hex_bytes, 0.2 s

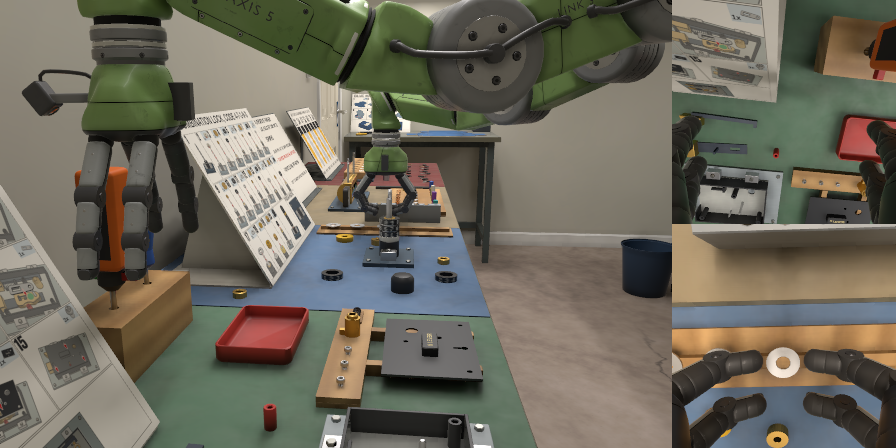R 104 267 1226, 0 100 0, 99 0 -12, 28, tips 19 -22 131, 18 22 131, -18 22 131, -18 -22 131. L -169 128 497, 0 100 0, 4 0 100, 126, tips 18 74 147, 18 -74 147, -18 -74 147, -18 74 147. Base. Camera 306, 0 23 97, 100 1 0

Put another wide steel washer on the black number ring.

8007FF806800800800C75800800800800800800800800800800800800800800800800800800000800800800800800800800800800800800800800800800
